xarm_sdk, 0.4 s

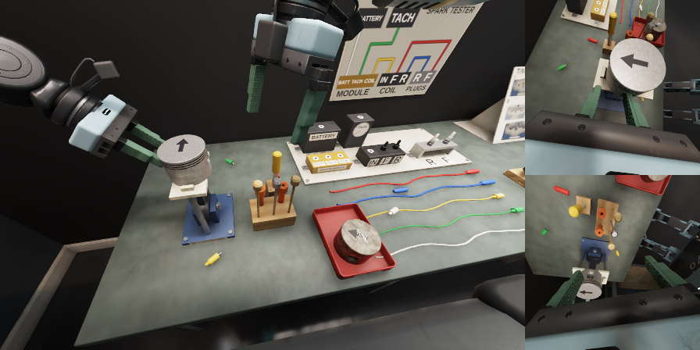R 468 -70 328, -11 21 -97, -90 -44 1, 110. L 533 153 233, 1 -65 -76, -100 -1 0, 40. Base. Head -9 46. Camera 213 -13 469, 68 -11 -72, -15 -99 0
right.set_servo_cartesian([468.4, -70.5, 328.0, 179.5, 14.0, -64.2])
right.set_gripper_position(848)
left.set_servo_cartesian([533.3, 153.4, 232.6, -179.7, -40.5, -89.7])
left.set_gripper_position(311)
base.move(0.0, 0.0, 0.0)
head.move(-8.9, 46.2)

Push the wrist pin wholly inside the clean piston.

right.set_servo_cartesian([468.4, -70.3, 328.5, 179.7, 14.1, -64.1])
left.set_servo_cartesian([533.0, 151.1, 233.4, -179.7, -40.6, -89.6])
base.move(0.0, 0.1, 0.0)
head.move(-8.8, 46.2)
